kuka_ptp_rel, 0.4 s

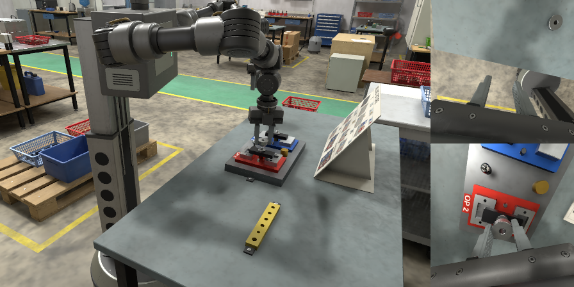R joints 101 15 -115 97 -66 8 -111, 524 -129 962, 0 0 -100, 98 21 0, 35. L joints 117 57 -130 111 -70 8 -58, 459 431 1001, 0 0 -100, -31 -95 0, 40. Torso joints 791. Base. Camera 513 -1127 1422, -14 89 -44, 98 17 3

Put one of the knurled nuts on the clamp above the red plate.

R: PTP_REL {A1 -0.84, A2 -0.15, A3 -0.30, A4 -0.29, A5 0.41, A6 -0.74, A7 -0.12}
R: GRIP(0.4)
